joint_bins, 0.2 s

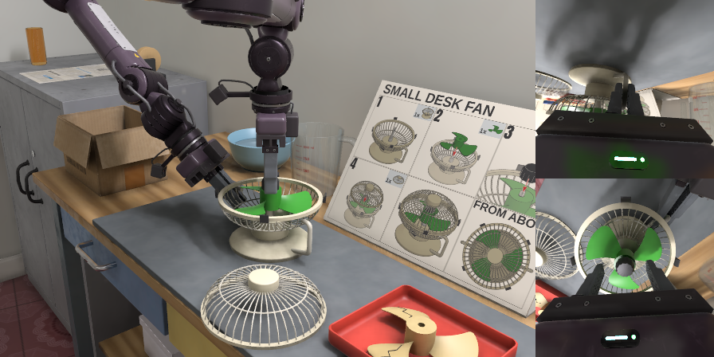R joints 83 10 -95 67 -81 -4 173, 535 -26 138, 0 0 -100, 45 90 0, 69. L joints 76 45 -123 102 -2 -18 83, 513 72 62, 50 -50 -71, 70 71 -1, 8. Torso joints 769. Base. Camera 141 -818 483, 41 84 -36, 90 -44 0

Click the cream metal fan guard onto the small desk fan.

136 141 129 148 123 133 122 159 129 128 128 129 127 128 128 1 127 128 128 128
